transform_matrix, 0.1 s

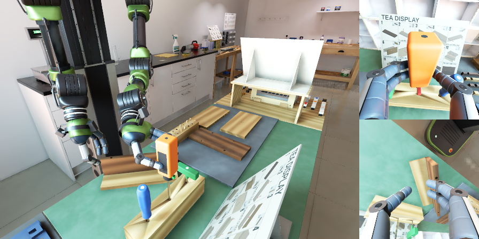R 415 -311 143, 10 23 -97, -62 77 12, 29, tips 0 -24 146, 12 22 147, -12 23 146. L 664 -255 216, 92 1 -40, 0 -100 -1, 35, tips 0 28 145, 12 -25 145, -12 -24 145. Base. Camera 932 -538 534, -55 70 -46, 79 61 -1
right matrix: -0.778 -0.620 0.098 0.415 -0.588 0.775 0.232 -0.311 -0.220 0.123 -0.968 0.143; gripper: 0.029; thumb: 0.000 -0.024 0.146; index: 0.012 0.022 0.147; middle: -0.012 0.023 0.146
left matrix: 0.396 0.002 0.918 0.664 -0.013 -1.000 0.007 -0.255 0.918 -0.014 -0.396 0.216; gripper: 0.035; thumb: 0.000 0.028 0.145; index: 0.012 -0.025 0.145; middle: -0.012 -0.024 0.145
base: 0.000 0.000 0.000

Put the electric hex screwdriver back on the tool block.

right matrix: -0.778 -0.620 0.098 0.415 -0.588 0.775 0.232 -0.311 -0.220 0.123 -0.968 0.144; gripper: 0.030; index: 0.012 0.023 0.147
left matrix: 0.395 0.001 0.918 0.665 -0.012 -1.000 0.007 -0.256 0.918 -0.014 -0.395 0.213; gripper: 0.020; thumb: 0.000 -0.014 0.125; index: 0.012 0.010 0.128; middle: -0.012 0.011 0.127
